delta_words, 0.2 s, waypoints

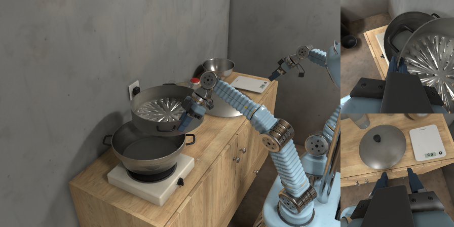R 536 821 1670, -54 77 34, 54 1 84, 56. L 4 755 1106, -57 79 -24, -42 -3 91, 8. Camera 1735, -3 53 85, 100 5 0

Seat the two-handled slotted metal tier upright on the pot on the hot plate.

R right 0 L left 38 down 4 near 49 tipaway 1 ccw 1 tipleft 1 close 8
